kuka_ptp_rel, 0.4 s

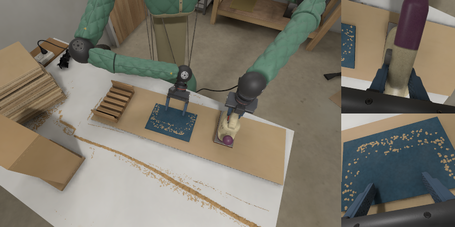R joints 69 28 -98 107 28 -92 -69, 755 -37 832, 58 -27 -77, -42 -91 0, 89. L joints 89 38 -98 86 -91 81 -157, 889 214 987, 0 0 -100, 42 91 0, 34. Torso joints 745. Base. Camera 1246 -76 1669, -49 1 -87, 8 100 -3

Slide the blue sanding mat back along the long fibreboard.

R: PTP_REL {A1 0.72, A2 1.33, A3 0.58, A4 -1.62, A5 0.64, A6 2.30, A7 -2.11}
R: GRIP(89.1)
L: PTP_REL {A1 0.00, A2 0.04, A3 0.00, A4 0.05, A5 -0.01, A6 -0.01, A7 0.01}
L: GRIP(24.4)
